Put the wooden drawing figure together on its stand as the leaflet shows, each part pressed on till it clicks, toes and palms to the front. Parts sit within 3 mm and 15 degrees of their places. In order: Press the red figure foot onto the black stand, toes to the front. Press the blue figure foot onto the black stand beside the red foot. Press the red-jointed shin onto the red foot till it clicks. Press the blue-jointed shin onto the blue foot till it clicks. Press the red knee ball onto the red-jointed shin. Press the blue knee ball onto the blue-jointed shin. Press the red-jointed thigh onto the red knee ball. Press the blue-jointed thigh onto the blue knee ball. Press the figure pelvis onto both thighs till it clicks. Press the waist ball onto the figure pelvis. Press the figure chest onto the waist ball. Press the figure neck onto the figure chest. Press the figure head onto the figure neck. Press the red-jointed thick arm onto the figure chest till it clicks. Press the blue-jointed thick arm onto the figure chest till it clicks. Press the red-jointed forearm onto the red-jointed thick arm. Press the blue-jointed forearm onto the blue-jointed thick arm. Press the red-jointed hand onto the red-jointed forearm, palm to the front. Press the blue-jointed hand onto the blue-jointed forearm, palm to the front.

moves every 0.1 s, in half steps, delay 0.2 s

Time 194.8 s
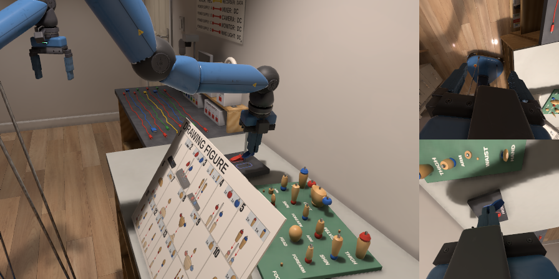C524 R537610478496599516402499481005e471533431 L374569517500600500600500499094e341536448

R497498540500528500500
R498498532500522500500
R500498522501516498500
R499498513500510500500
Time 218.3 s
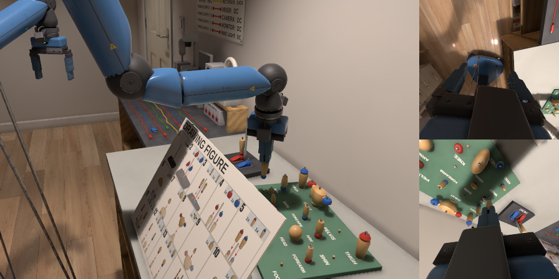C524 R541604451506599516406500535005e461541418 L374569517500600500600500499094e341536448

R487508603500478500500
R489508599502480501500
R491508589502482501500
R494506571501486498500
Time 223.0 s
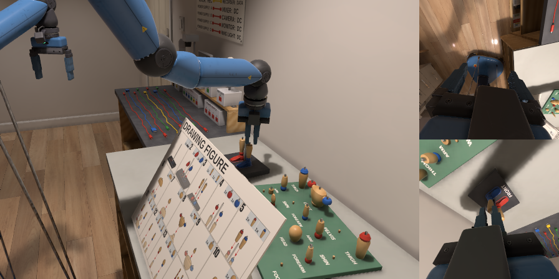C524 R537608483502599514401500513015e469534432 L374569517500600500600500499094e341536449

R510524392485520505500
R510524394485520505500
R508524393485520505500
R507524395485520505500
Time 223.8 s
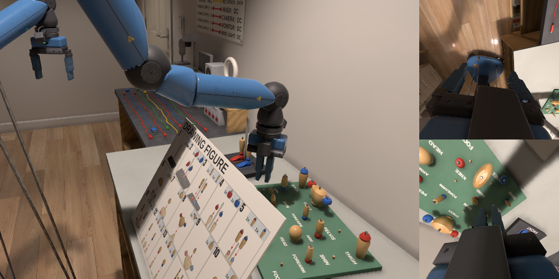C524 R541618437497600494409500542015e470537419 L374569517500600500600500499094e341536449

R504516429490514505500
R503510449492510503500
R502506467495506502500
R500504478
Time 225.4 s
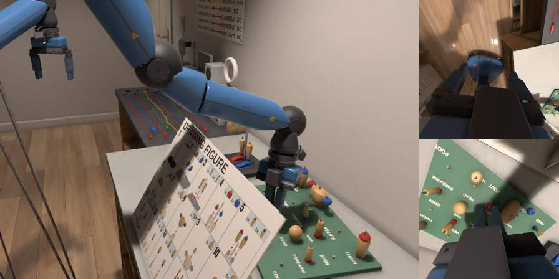C524 R542626414491598485417500555015e476534414 L374569517500600500600500499094e341536448

R500514500
R500508500
R500504500
hold
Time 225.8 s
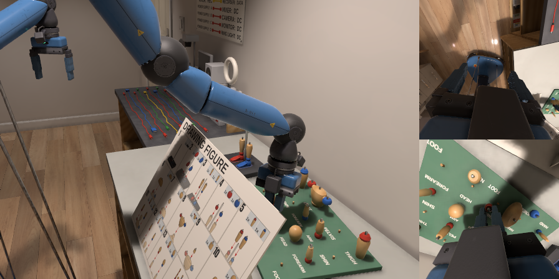C524 R542629414490598486417500555015e479532414 L374569517500600500600500499094e341536448

hold
R500500500500500500486
hold
hold
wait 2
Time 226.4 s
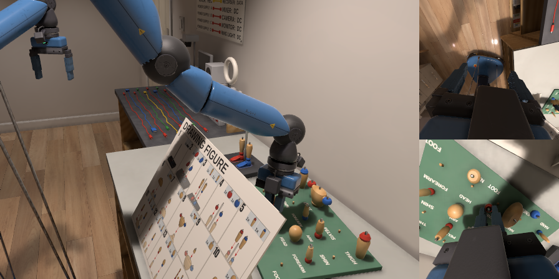C524 R542629414490598486417500555015e479532414 L374569517500600500600500499094e341536448

hold
hold
hold
R498484499
R497464501
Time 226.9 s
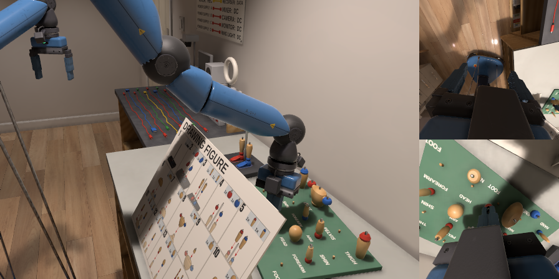C524 R542629414490598486417500555005e479532414 L374569517500600500600500499094e341536448

R494444510500496500500
R491428522500488500500
R483436543500478500500
R476452561500470500500
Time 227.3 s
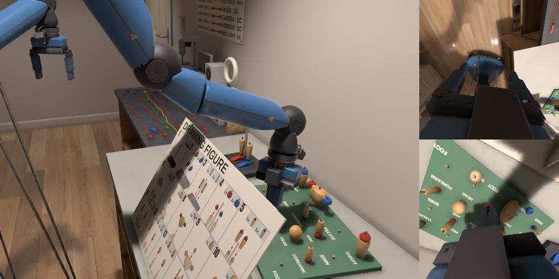C524 R542620416491599486415500553005e471537414 L374569517500600500600500499094e341536449

R472468571500464500500
R471476573499464502500
R471480573499464502500
R471480573500464500500
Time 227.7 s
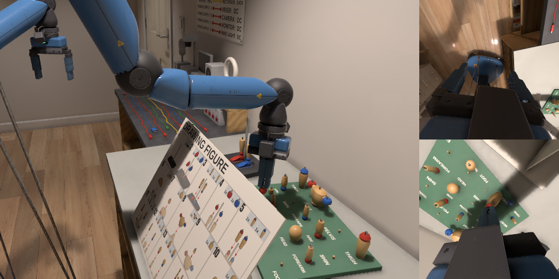C524 R536610429495599484405501532005e463540418 L374569517500600500600500499094e341536448

R470482572502464501500
R471480573502464501500
R471480573500464500500
R471480573500464500500
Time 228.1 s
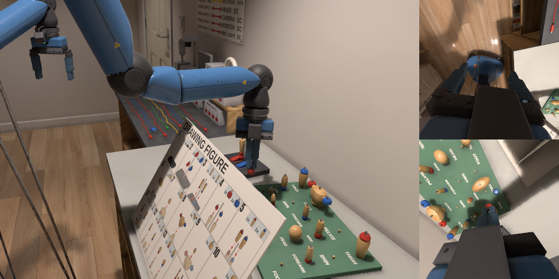C524 R530606445500599483400500504005e458541422 L374569517500600500600500499094e341536449

R472480571502464501500
R474480571502464501500
R471480573500464500500
R471480573500464500500
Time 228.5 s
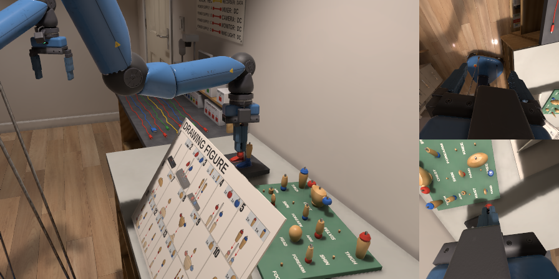C524 R524601461505599484403500476005e455541426 L374569517500600500600500499094e341536448

R478484571499464502500
R489488571499464502500
R506498571502464501500
R522508571502464501500
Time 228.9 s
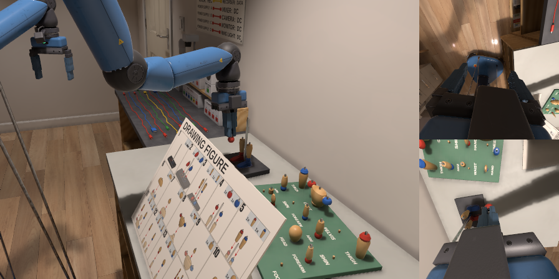C524 R518597478509598485413500450005e456539433 L374569517500600500600500499094e341536448

R534516567500466500500
R540520563501468498500
R537518549503472499500
R531514536502480501500
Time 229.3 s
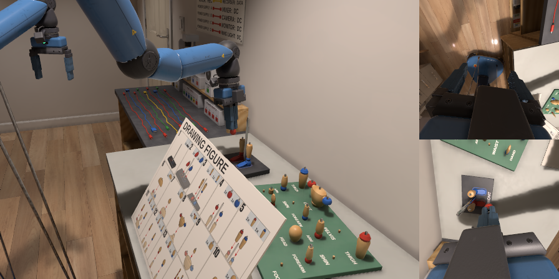C524 R523600493512598487430499429005e463532444 L374569517500600500600500499094e341536448

R521508523500488500500
R514504514501492498500
R510504508501494498500
R507502505500496500500
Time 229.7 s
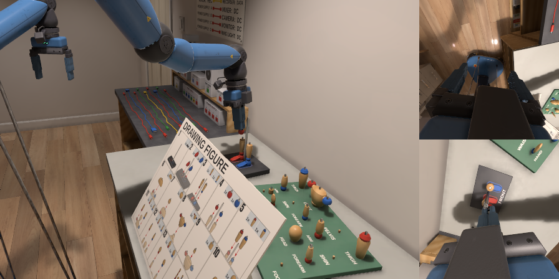C524 R529603500514598489440500420005e469527450 L374569517500600500600500499094e341536448

R503500503
hold
hold
hold
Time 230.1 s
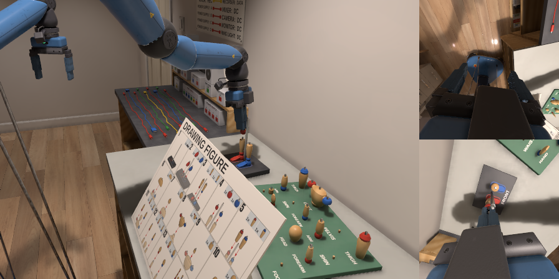C524 R531603502514598490442500418005e470525451 L374569517500600500600500499094e341536448

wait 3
R500504500
R498510499
R498510499
R500510500
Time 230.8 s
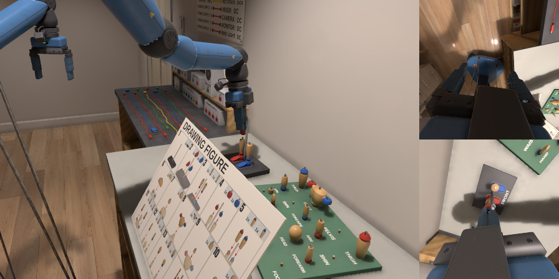C524 R530605501514598490442500418005e470525451 L374569517500600500600500499094e341536448

R500508500
R501508498
R501508498
R500508500
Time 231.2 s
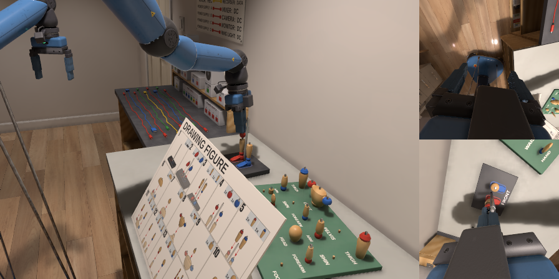C524 R531607501514598490442500418005e470524452 L374569517500600500600500499094e341536448

R500510500
R500508500
R498510499
R498512499
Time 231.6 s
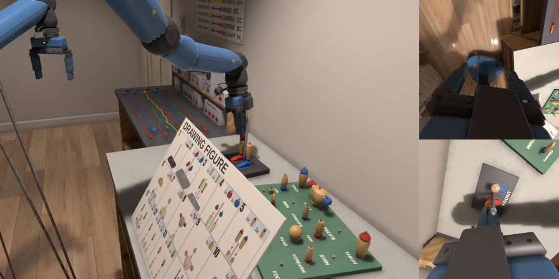C524 R531608502514598490442500418005e471523453 L374569517500600500600500499094e341536448

R499514497
R499518497
R499520497
R500502500
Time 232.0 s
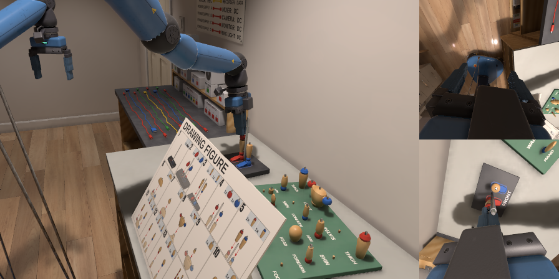C524 R531608502515598490442500418005e472523453 L374569516500600500600500499094e341536448

hold
hold
hold
hold
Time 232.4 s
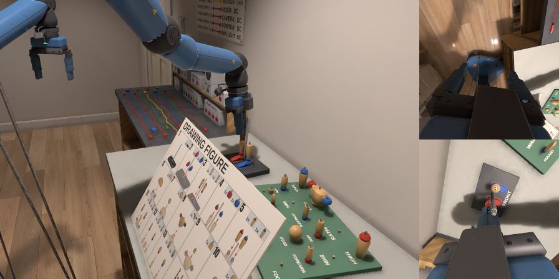C524 R531609502514598489442499418005e471523453 L374569517500600500600500499094e341536449

hold
R498498499502500501500
R498496499502500501510
hold
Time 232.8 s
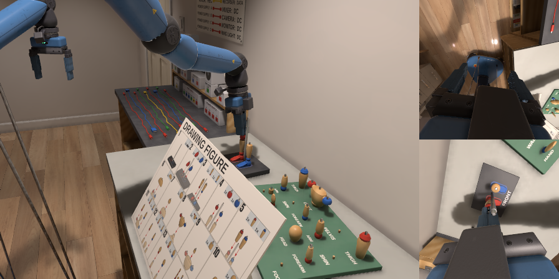C524 R531609502514599490442500418005e471524452 L374569517500600500600500499094e341536448

hold
hold
R499496497
R499484497
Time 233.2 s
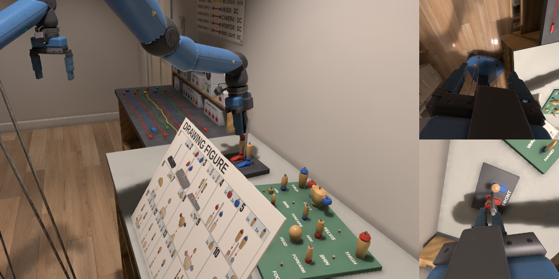C524 R531608502514599491442500418015e471524452 L374569517500600500600500499094e341536449

R495470496
R481460482501498503500
R462456461504496506500
R446458442507494509500
